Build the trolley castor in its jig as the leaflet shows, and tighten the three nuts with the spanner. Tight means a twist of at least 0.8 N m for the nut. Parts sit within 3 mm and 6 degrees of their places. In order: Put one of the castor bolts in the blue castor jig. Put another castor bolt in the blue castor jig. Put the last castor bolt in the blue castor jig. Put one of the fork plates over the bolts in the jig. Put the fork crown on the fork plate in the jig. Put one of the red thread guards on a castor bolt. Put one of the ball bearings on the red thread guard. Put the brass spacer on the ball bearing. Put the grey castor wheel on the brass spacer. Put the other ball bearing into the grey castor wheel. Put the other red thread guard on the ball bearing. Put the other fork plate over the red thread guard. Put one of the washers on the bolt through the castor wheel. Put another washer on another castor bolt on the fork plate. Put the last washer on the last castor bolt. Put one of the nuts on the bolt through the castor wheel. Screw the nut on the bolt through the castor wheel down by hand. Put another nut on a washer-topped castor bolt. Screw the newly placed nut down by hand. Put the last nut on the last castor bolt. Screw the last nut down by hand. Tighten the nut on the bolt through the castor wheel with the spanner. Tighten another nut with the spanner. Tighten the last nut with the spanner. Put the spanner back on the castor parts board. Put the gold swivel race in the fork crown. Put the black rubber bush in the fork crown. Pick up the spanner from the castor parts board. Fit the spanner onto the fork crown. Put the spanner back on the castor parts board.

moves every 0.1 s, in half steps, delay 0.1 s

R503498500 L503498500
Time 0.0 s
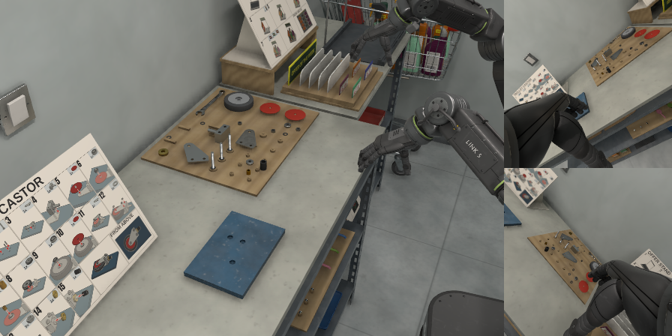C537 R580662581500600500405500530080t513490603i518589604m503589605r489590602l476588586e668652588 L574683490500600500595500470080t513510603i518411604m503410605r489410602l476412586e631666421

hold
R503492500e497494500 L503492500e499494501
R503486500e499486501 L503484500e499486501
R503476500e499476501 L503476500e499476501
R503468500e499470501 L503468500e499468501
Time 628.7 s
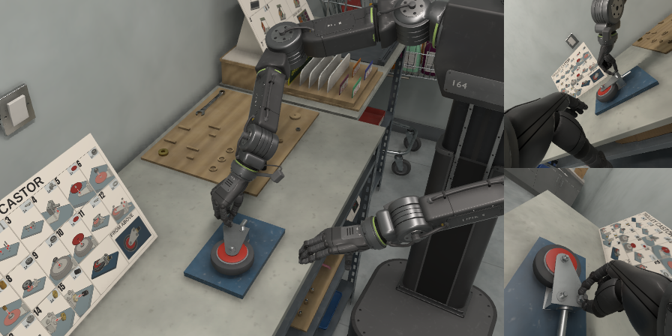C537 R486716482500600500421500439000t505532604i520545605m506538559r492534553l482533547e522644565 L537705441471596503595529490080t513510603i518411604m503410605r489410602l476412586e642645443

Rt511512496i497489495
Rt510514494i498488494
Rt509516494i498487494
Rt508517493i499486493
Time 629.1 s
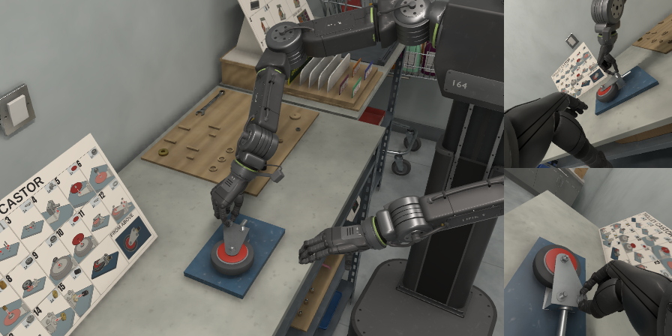C537 R486716482500600500421500439001t510529605i517547605m506538559r492534553l482533547e522644565 L537705441471596503595529490080t513510603i518411604m503410605r489410602l476412586e642645443

Ri500485493
hold
Rt502500499i498501500
Rt502497499i498503500
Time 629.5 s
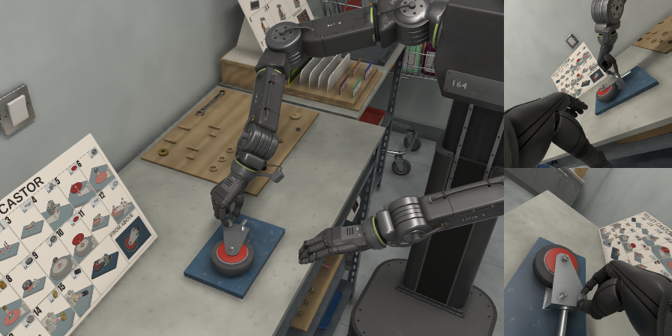C537 R486716482500600500421500439002t513529604i516548605m506538559r492534553l482533547e522644565 L537705441471596503595529490080t513510603i518411604m503410605r489410602l476412586e642645443

Rt502496500i498505500
Rt499497500
Rt494499500i504501500
Rt489502500i509498500
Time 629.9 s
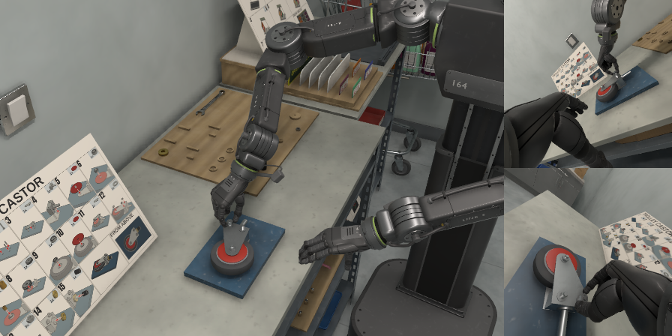C537 R486716482500600500421500439008t515525604i513553605m506538559r492534553l482533547e522644565 L537705441471596503595529490080t513510603i518411604m503410605r489410602l476412586e642645443

Rt489505500i511495500
Rt494506499i506494499
Rt502509499i499491498
Rt510513498i494487496
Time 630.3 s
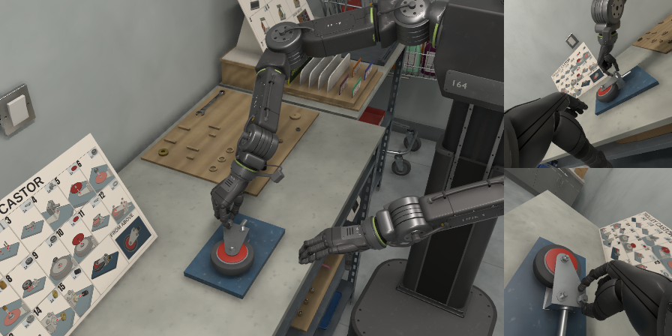C537 R486716482500600500421500439002t503528604i524549605m506538559r492534553l482533547e522644565 L537705441471596503595529490080t513510603i518411604m503410605r489410602l476412586e642645443

Rt511514497i493486495
Rt512509498i495490496
hold
R501500501t512511496i498490495
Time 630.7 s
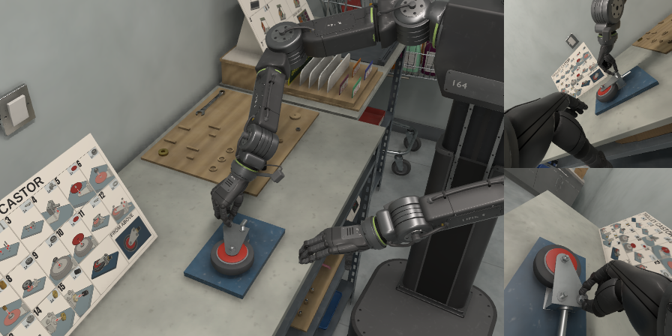C537 R486716482500600500421500439000t505531604i519546605m506538559r492534553l482533547e522644565 L537705441471596503595529490080t513510603i518411604m503410605r489410602l476412586e642645443

Rt511513495i497488494
Rt510515494
Rt509516493
Ri499485494
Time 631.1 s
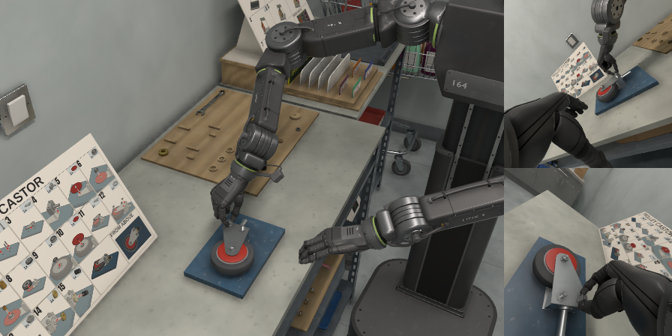C537 R486716482500600500421500439002t511528605i516548605m506538559r492534553l482533547e522644565 L537705441471596503595529490080t513510603i518411604m503410605r489410602l476412586e642645443

Rt506517493i500484493
hold
Rt499499500i500502500
Rt499495500i500505500
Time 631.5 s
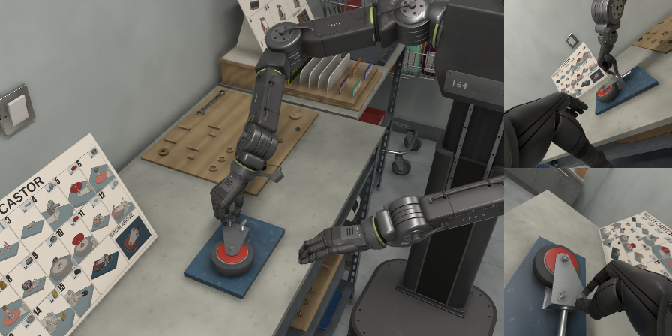C537 R486717482500600500421500439002t516529604i513549605m506538559r492534553l482533547e522644565 L537705441471596503595529490080t513510603i518411604m503410605r489410602l476412586e642645443

hold
Rt495497500i503503500
Rt491501500i508500500
Rt488504500i510496500
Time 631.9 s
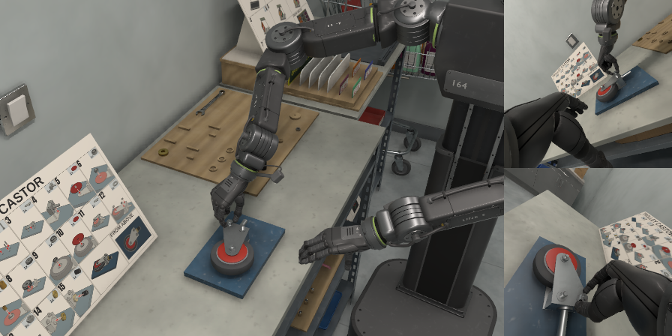C537 R486717482500600500421500439008t514524604i514553605m506538559r492534553l482533547e522644565 L537705441471596503595529490080t513510603i518411604m503410605r489410602l476412586e642645443

Rt492506499i508494499
Rt499508499i502492499
Rt507511498i496488497
Rt511514497i493485495
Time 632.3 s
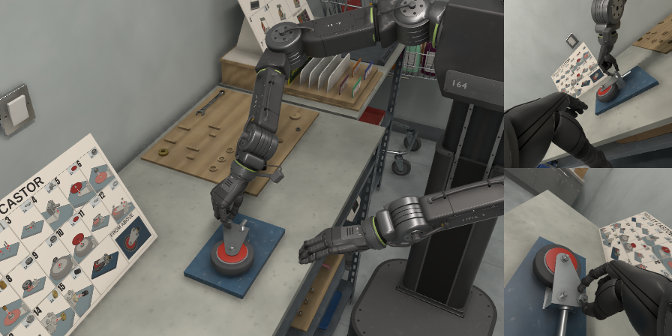C537 R486717482500600500421500439000t503530604i524547605m506538559r492534553l482533547e522644565 L537705441471596503595529490080t513510603i518411604m503410605r489410602l476412586e642645443

Rt512509498i494489495
hold
Rt511510497
Rt511512495
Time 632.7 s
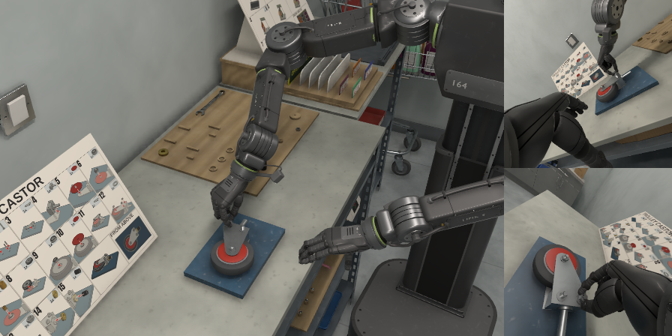C537 R486717482500600500421500439000t507530604i521545605m506538559r492534553l482533547e522644565 L537705441471596503595529490080t513510603i518411604m503410605r489410602l476412586e642645443

Rt511514495i496488494
Rt511515494
Ri498486493
Rt508517493
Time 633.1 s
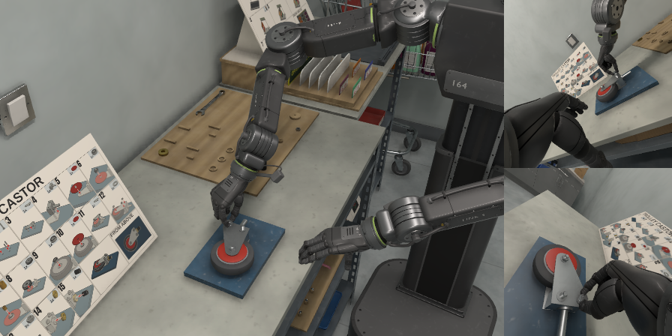C537 R486717482500600500421500439002t510528604i515548605m506538559r492534553l482533547e522644565 L537705441471596503595529490080t513510603i518411604m503410605r489410602l476412586e642645443

hold
Rt501500499i498501500
Rt501497500i497504500
Rt501496500i497505500
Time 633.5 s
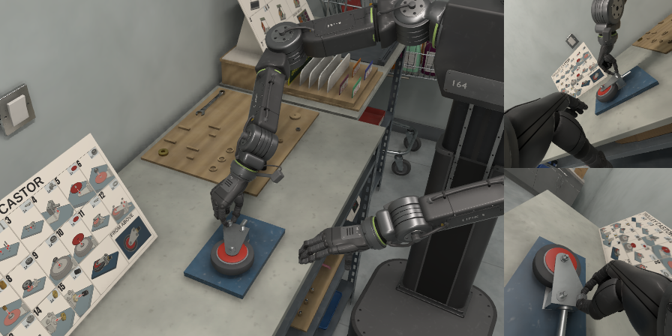C537 R486717482500600500421500439003t514528604i515549605m506538559r492534553l482533547e522644565 L537705441471596503595529490080t513510603i518411604m503410605r489410602l476412586e642645443

Rt498497500i500503500
Rt493499500i506501500
Rt489503500i510497500
Rt489505500i510495500
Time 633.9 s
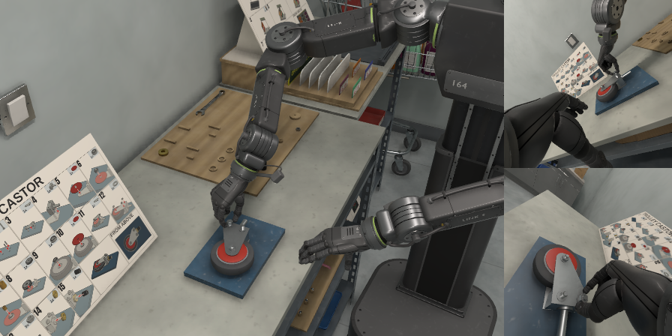C537 R486717482500600500421500439008t512524604i515553605m506538559r492534553l482533547e522644565 L537705441471596503595529490080t513510603i518411604m503410605r489410602l476412586e642645443

Rt495507499i504494499
Rt504510498i498490497
Rt511514497i494486495
Rt512513497i494486495
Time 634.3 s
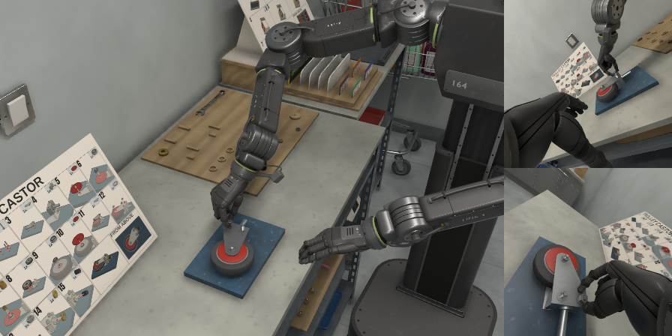C537 R486717482500600500421500439000t504531604i523546604m506538559r492534553l482533547e522644565 L537705441471596503595529490080t513510603i518411604m503410605r489410602l476412586e642645443

Rt512508498i495490496
Rt512509497i495490495
Ri495489494
Rt511512495
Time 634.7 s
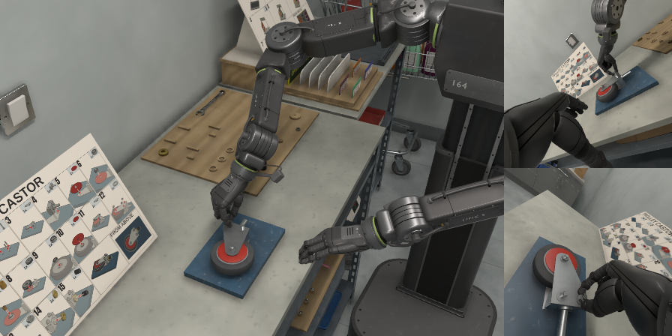C537 R486717482500600500421500439000t507531604i521545605m506538559r492534553l482533547e522644565 L537705441471596503595529490080t513510603i518411604m503410605r489410602l476412586e642645443

Rt511514494i496487493
Rt510515494
hold
Ri496486494
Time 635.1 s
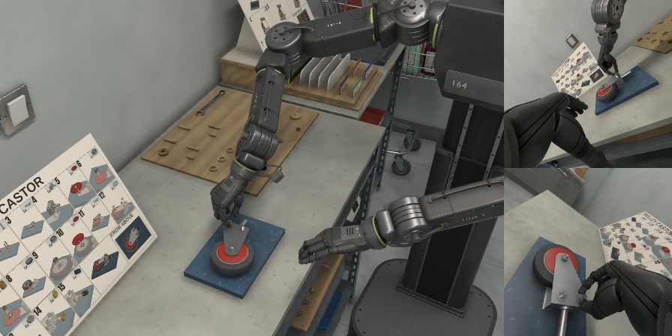C537 R486717482500600500421500439000t509530604i521546605m506538559r492534553l482533547e522644565 L537705441471596503595529490080t513510603i518411604m503410605r489410602l476412586e642645443

Rt509515494
Rt507496500i493504500
Rt506493500i493506500
Rt504495500
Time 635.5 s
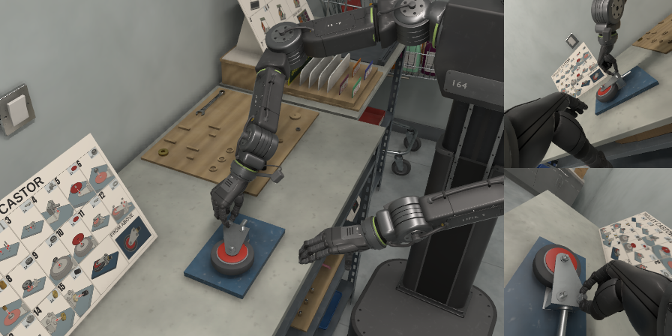C537 R486717482500600500421500439002t510529604i518549605m506538559r492534553l482533547e522644565 L537705441471596503595529490080t513510603i518411604m503410605r489410602l476412586e642645443

Rt496498500i502503500
Rt491501500i509499500
Rt489505500i511496500
Rt492506500i507494499
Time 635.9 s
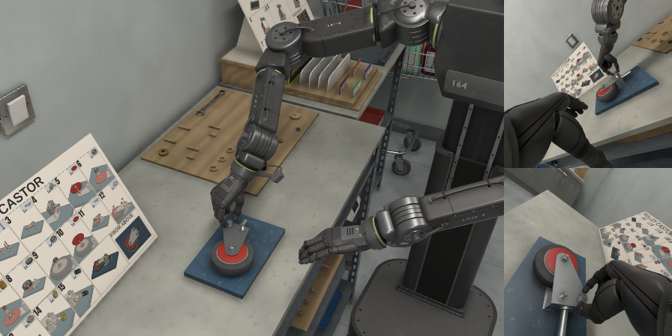C537 R486717482500600500421500439008t510524604i517553605m506538559r492534553l482533547e522644565 L537705441471596503595529490080t513510603i518411604m503410605r489410602l476412586e642645443

Rt500509499i500492498
Rt508512498i494487496
Rt512514497i493485495
Rt513509498i496490496
